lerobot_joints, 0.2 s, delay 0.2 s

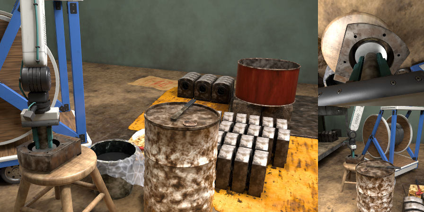R joints 102 92 68 0 19 0, 112 -629 346, 0 0 -100, -98 20 0, 30. Camera 68 -1653 807, 39 86 -32, 91 -41 2
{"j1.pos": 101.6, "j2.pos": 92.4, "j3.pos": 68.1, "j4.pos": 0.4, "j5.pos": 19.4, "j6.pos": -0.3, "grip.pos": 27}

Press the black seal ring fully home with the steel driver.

{"j1.pos": 101.7, "j2.pos": 94.2, "j3.pos": 66.0, "j4.pos": 0.3, "j5.pos": 19.7, "j6.pos": -0.3, "grip.pos": 18}
